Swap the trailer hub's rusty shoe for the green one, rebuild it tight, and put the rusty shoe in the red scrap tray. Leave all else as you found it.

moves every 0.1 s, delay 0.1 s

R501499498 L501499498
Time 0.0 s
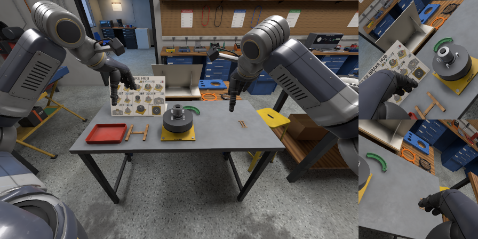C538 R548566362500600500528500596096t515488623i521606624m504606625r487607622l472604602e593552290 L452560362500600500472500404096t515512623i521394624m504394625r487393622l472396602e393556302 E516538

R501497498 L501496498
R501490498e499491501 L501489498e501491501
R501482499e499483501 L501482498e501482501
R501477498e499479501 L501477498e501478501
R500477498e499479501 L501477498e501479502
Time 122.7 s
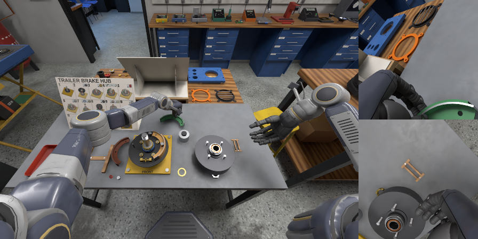C550 R575616331410543496543590507064t515508624i521586626m504586625r488586622l472589609e620590256 L497660394501600502441503420000t516462624i521446625m506448625r490460561l479460555e432587314 E500550

L499478498t503466483i499516492m499516490l500500498
L499482499t504463480i497518491m499518489r500499497l500500498
L500489498t504459476i495518490m499520487l500499498
Li495517491r500499498
Li497518491r500499498l500499499
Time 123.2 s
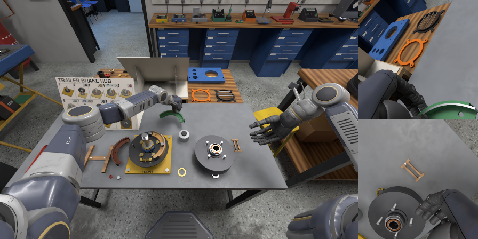C550 R575616332410543496543590507064t515508624i521586626m504586625r488586622l472589609e621590256 L497653394501600502441503420000t516462624i525448624m506448625r490459557l479459552e430583315 E500550

Li494517492l500499499
L498498498
L496492497500496500500r499498499
L494485496500491500500e492482502
L491477494500486500500i493515492e490477503
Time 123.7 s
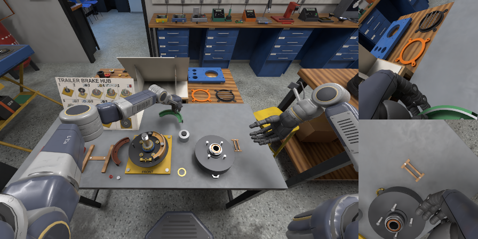C550 R575616331410543496543590507064t515508624i521586626m504586625r488586622l472589609e620590256 L496651393502600502444503417000t516462624i526449624m506448625r490457556l478458551e429582315 E500550

L488472492500483500500e489475502
L485472491500482500500
L484475491500481500500
L482479491500481500500
L480482491499481500500
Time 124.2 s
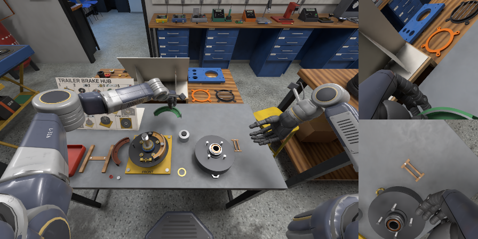C550 R575617332410543496543590507064t515508624i521586626m504586625r488586622l472589609e620591256 L488637389501600504478504403000t515462624i527450624m506448625r490457556l478458551e420568315 E500550

L478485490499481500500e493486498
L476487489500481500500e493487498
L473491488500481500500e490492496
L472494487499481500500m498521486e490494495
L471495487499482500500e490495495
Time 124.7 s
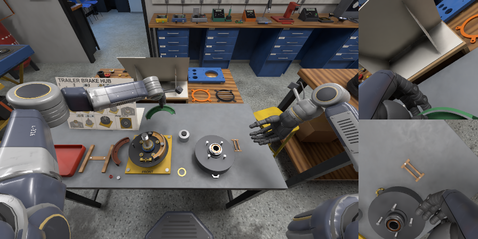C550 R575616332410543496543590507064t515508624i521586626m504586625r488586622l472589609e620591256 L476631384500600503511503401000t515462624i527450624m506448625r490457556l478458551e415562313 E500550

L471497486499482500500e489497494
L471498485500481500500e491496495
L472498483500481501500
L474498481499482501500
L476499480499482500500
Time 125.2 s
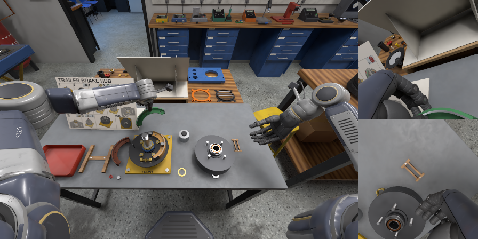C550 R575616332410543496543590507064t515508624i521586626m504586625r488586622l472589609e621590256 L460630376499600503546503411000t515462624i527450624m507448625r490457556l478458551e409559309 E500550

L477500479500481500500
L477501477500481500500t506459476i492515492e494500496
L478501475499482500500e493498495
L480501474499482500500e493502495
L481502473499481500500e493504495
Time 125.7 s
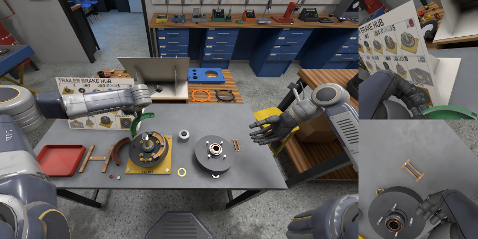C550 R575616332410543496543590507064t515508624i521586626m504586625r488586622l472589609e621590256 L446631363498600502577503436000t515462624i523448624m507448625r490457556l478458551e403560305 E500550

L482503472499481500500e493504495
L486509467499482500500e494508495
L493515462500484500500e497515497
L501516467500489500500e499515499
L506514476499495500500e503511502
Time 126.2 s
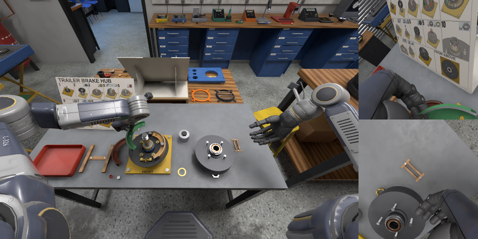C550 R575616332410543496543590507064t515508624i521586626m504586625r488586622l472589609e621591256 L441636347498600502592503461000t516462624i523448625m507448625r490457556l478458551e400564303 E500550

L506509487
hold
hold
hold
L499500499499500499500
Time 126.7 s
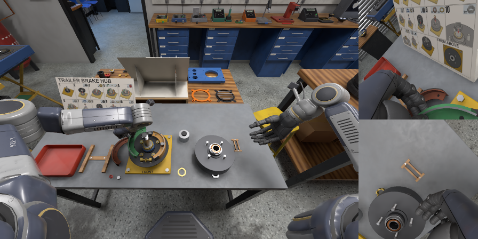C550 R575616332410543496543590507064t515508624i521586626m504586625r488586622l472589609e621590256 L442639342498600501593503463000t516462624i523448625m507448625r490457556l478458551e400567304 E500550

L499501499498500498500
L498502500497500497500
L498503500496501496500
L499503500496501496500
L499503500498500497500
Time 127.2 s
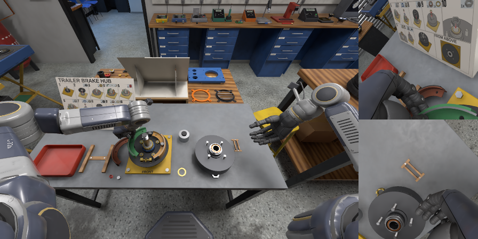C550 R575616332410543496543590507064t515508624i521586626m504586625r488586622l472589609e621590256 L442641343502600495593496463000t516462624i523448625m507448625r490457556l478458551e399568302 E500550

L499505499499500498500
L499508498t504459477i496516492m497522486
L499510499
L499510499
L500510499
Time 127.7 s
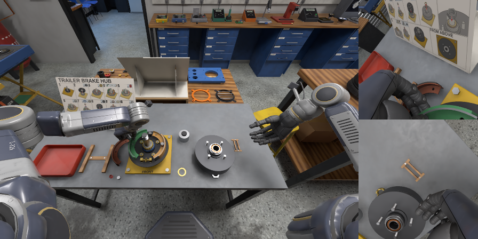C550 R575616332410543496543590507064t515508624i521586626m504586625r488586622l472589609e621590256 L442645343505600494593493463000t516462624i526448624m507448625r490457556l478458551e398570302 E500550

L499509499
L499505499
Lm497523484
hold
hold
L500496498e501494502
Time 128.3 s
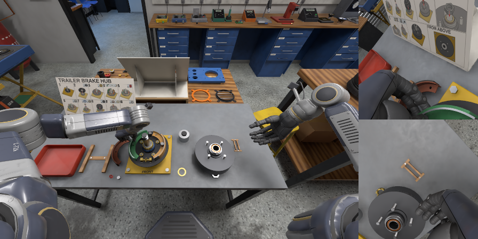C549 R575616332410543496543590507064t515508624i521586626m504586625r488586622l472589609e621590257 L442648343505600494593493463000t515462624i526448624m507447626r490457556l478458551e399573302 E500550

L500491498
L499487499
L499486499
L499486499
L499487499
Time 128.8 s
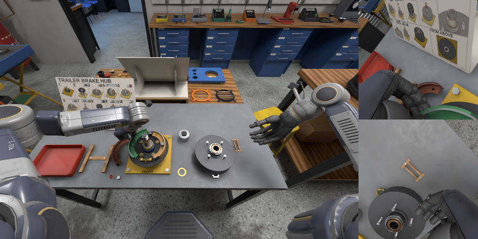C550 R575616332410543496543590507064t515508624i521586626m504586625r488586622l472589609e621590256 L442644343505600494593493463000t515462624i526449624m507447626r490457556l478458551e398569302 E500550

hold
L500498499
L500499499
hold
hold
L500499499500499501500t505460476i493516491m497524483
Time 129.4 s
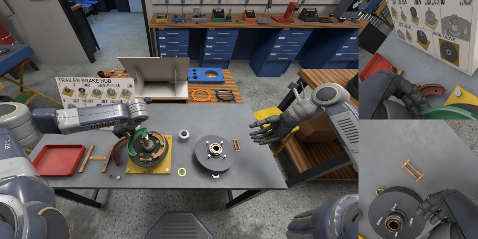C550 R575616332410543496543590507064t515508624i521586626m504586625r488586622l472589609e621590256 L442641343505600494593494463000t515462624i526449624m507447626r490457556l478458551e398568301 E500550

L500500499499498502500
L500501499499496504500
L500500499499496505500
L501500498499496503500
L500501498500497502500
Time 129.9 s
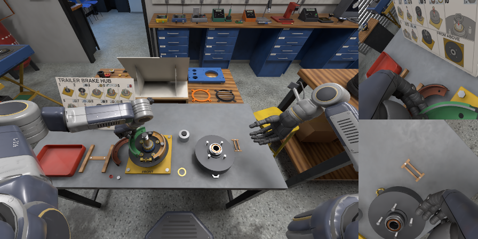C550 R575616332410543496543590507064t515508624i521586626m504586625r488586622l472589609e621590256 L442641342499600492595499469000t516461624i523447625m506448625r490457556l478458551e402569305 E500550

L499504499
L499508499
L499510499e504504502
L500511499e503502502
L501512498500500500500t504461477i496518491
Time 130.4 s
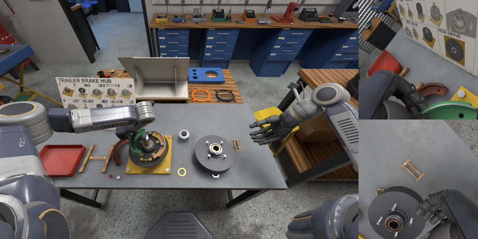C549 R575616332410543496543590507064t515508624i521586626m504586625r488586622l472589609e621590256 L442645343497600493595500470000t516461624i523446625m506448624r490457556l478458551e403571306 E500550

L501513498
L501512498t503464480i495521490
Lt504462478m498522487
hold
Li494519490m498524485
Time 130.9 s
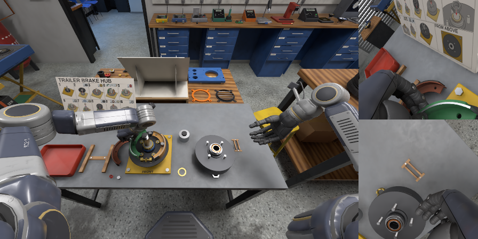C550 R575616332410544496543590507064t515508624i521586626m504586625r488586622l472589609e621590256 L442648343497600493595500470000t516459623i525445625m506445626r490457556l478458551e404572306 E500550

L500499499
L500495499
L500490499
L500487499t505461477i492517492
L499486499
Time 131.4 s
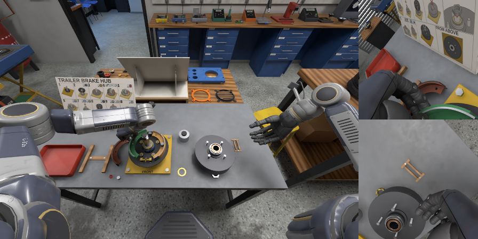C550 R575616332410543496543590507064t515508624i521586626m504586625r488586622l472589609e621590256 L442646342497600493595500470000t516460624i527447624m506446626r490457556l478458551e403572305 E500550

L499486499
L499488499
L499492499
Lt506460476
hold
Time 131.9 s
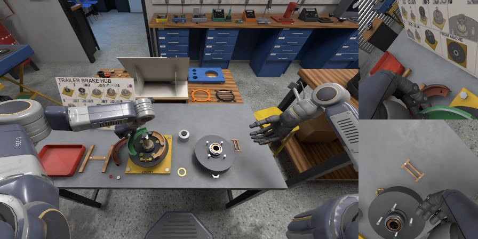C550 R575616332410543496543590507064t515508624i521586626m504586625r488586622l472589609e621590256 L442640343497600493595501470000t516461624i528448624m506446626r490457556l478458551e403569305 E500550

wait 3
L500500498
Lt507460476i491516492m498524484
hold
hold
L500500499500499500500e503493503
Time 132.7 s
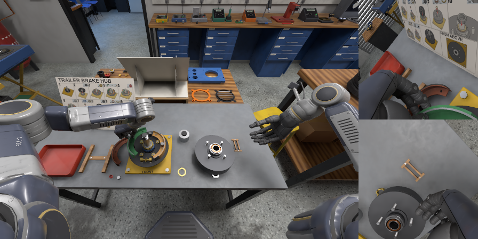C550 R575616332410543496543590507064t515508624i521586626m504586625r488586622l472589609e621590256 L442641342497600493595501470000t517461624i528448624m506446626r490457556l478458551e403569305 E500550

L500500499501498501500t507459475i492517491e506491505
L500499499502498503500e508493506
L500500499502498503500
L500500499502498502500i498519492m498520487e508498505
L501501499502498502500
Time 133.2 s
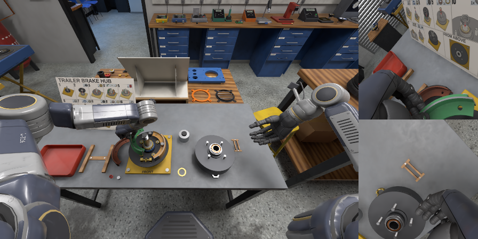C550 R575616332410543496543590507064t515508624i521586626m504586625r488586622l472589609e621591256 L442641342493600495596506473000t519460624i519445625m506449625r490457556l478458551e406566308 E500550

L501505499i501518492
L501509499
L501510499t504460475i503517492
L502511499
L502512499
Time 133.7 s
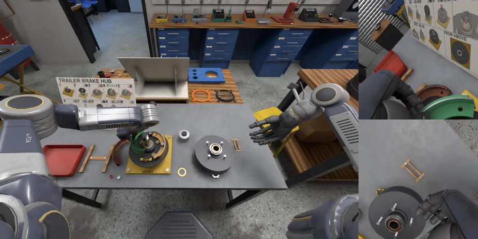C549 R575617332410543496543590507064t515508624i521586626m504586625r488586622l472589609e621591256 L442645342491600496596507474000t519459624i518445625m506448625r490457556l478458551e407568308 E500550

L503513499t502462477i501520491m498521487
L503512499
Lt501466479i500524489m498522487
hold
hold
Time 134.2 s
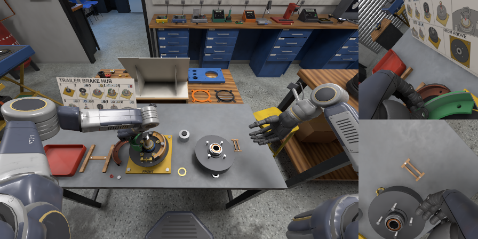C549 R575617332410544496543590507064t515508624i521586626m504586625r488586622l472589609e621591257 L442647343491600496596508475000t521454622i522441627m506445626r490457556l478458551e408570309 E500550

L504501499
L504495498e501496501
L503491498e500492501
L502487498
L501485499
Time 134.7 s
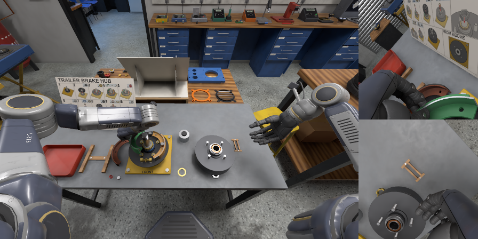C550 R575616332410543496543590507064t515508624i521586626m504586625r488586622l472589609e621590256 L442643342492600496596507474000t521456623i524442626m507445627r490457556l478458551e407567308 E500550

L500486498
L500492499
hold
hold
L499499499
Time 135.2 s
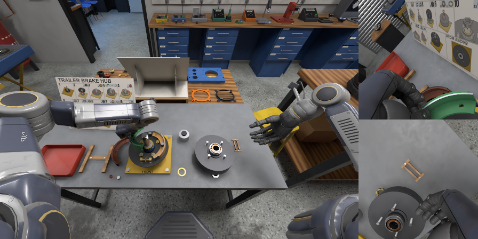C550 R575616332410543496543590507064t515508624i521586626m504586625r488586622l472589609e621590256 L443640342492600496596507474000t523456623i524442626m506447626r490457556l478458551e406565308 E500550

Lt499465478m498520487
hold
L500499498501501500500
L500500498502503500500
L500500497504505501500t498465478m498518488
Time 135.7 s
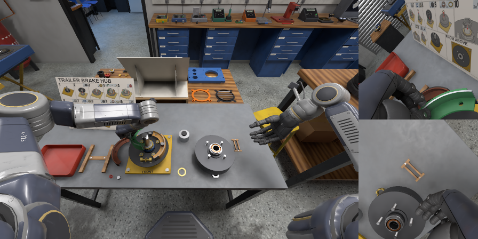C550 R575616332410543496543590507064t515508624i521586626m504586625r488586622l472589609e621590256 L443640342492600497596507473000t523456623i524442626m506448626r490457556l478458551e406565308 E500550

L500500496505508503500
L500501496506509503500
L500501496506509503500
L500501496506510503500t497465478m498517489e500496500
L500501496506510503500e501493501
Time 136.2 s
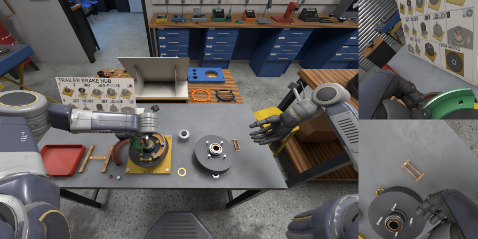C550 R575616332410543496543590507064t515508624i521586626m504586625r488586622l472589609e621590256 L443641341487599511589517458000t524456623i524442626m506449625r490457556l478458551e406564308 E500550

L499502496506510503500
L499502496506509503500i495525488m499515491
L499503495505508502500
L499503496504507502500
L499503496503504501500
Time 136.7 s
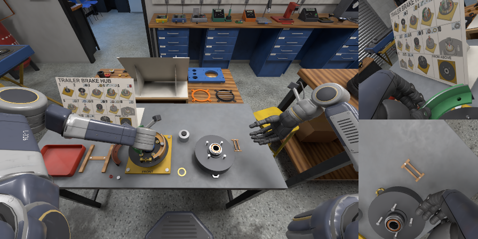C550 R575616332410543496543590507064t515508624i521586626m504586625r488586622l472589609e621590256 L443641341484596524580526446000t525455622i522441627m505451624r490457556l478458551e406562308 E500550

hold
Lt495467479m499512493
hold
hold
Lt493467478m498511494
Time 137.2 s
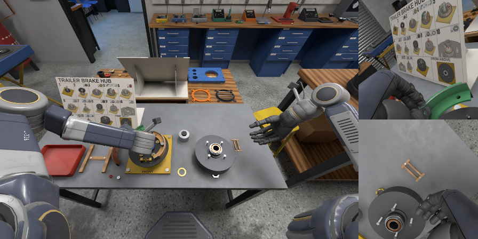C550 R575616332410543496543590507064t515508624i521586626m504586625r488586622l472589609e621590256 L443641341484595525579527445000t525454622i522441627m507451624r490457556l478458551e406562308 E500550

hold
Li496527487m498510494
L501502498
hold
Lt492467479m499512493
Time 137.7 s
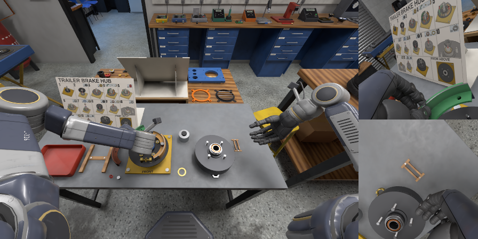C550 R575616332410543496543590507064t515508624i521586626m504586625r488586622l472589609e621590257 L443641341484596525579527445000t525454622i524440627m505451624r490457556l478458551e406562308 E500550

hold
hold
L498491499499501500500m499511494
L497480502499502500500e493483495
L491473512500507500500t492466478m500513492e486471488
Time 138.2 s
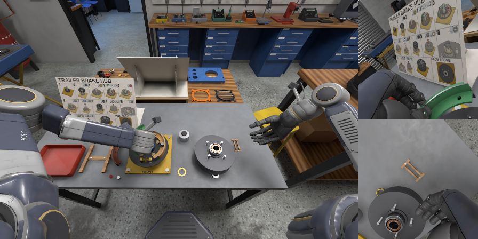C550 R575616332410543496543590507064t515508624i521586626m504586625r488586622l472589609e621590256 L443637341485596524578527444000t523455622i524441627m502450625r490457556l478458551e404559307 E500550

L487472521500513499500t493466478m502518488e481465480
L489479527499516499500
L495488531498517499500m500515490
L501495534498517500500t491466478m499512493e495489492
L505498534499517500500e500492497
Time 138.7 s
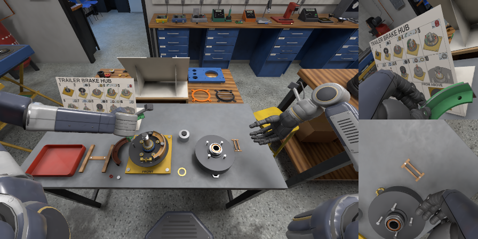C549 R575616332410544496543590507064t515508624i521586626m504586625r488586622l472589609e621590257 L440628357493597525559524423000t525455622i524441627m506450625r490457556l478458551e397545298 E500550

L509501534499517499500e501498500
L512503533498517499500e501501502
L516505531498517499500e506505507
L519508530499517499500e510508511
L524512530499517499500t490466478i494528486m499512492
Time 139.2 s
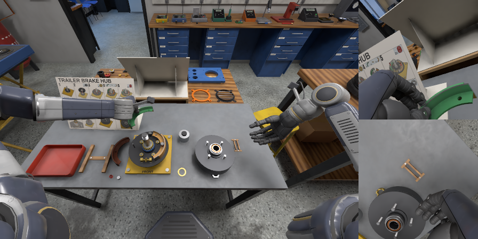C550 R575616332410544496543590507064t515508624i521586626m504586625r488586622l472589609e621590256 L446630374500597522533521408000t525455622i524441627m506450626r490457556l478458551e398545299 E500550

L529515529498518499500
L530518528498518499500e521515519
L529522526499516499500e523517519
L525531521499513499500
L518538515499510499500e516538513
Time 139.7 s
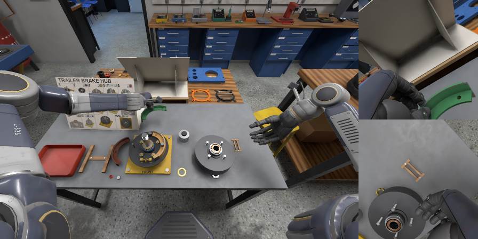C550 R575616332410544496543590507064t515508624i521586626m504586625r488586622l472589609e621590256 L462641390508598518502518402000t524455622i523441627m506451625r490457556l478458551e407552308 E500550

L510535508500506500500e509538506
L503527502e505529502
L500515498e503516501
hold
hold
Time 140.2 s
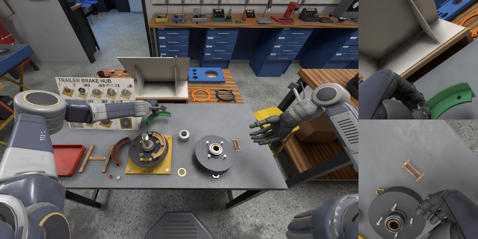C550 R575616331410543496543590507064t515508624i521586626m504586625r488586622l472589609e621590256 L466655393509598517495517402000t524455622i523441627m506451625r490457556l478458551e412567311 E500550

hold
L500508499502500499500
L500517498504500499500t489466477m499512492
L499518498504499500500
L499514498503499500500
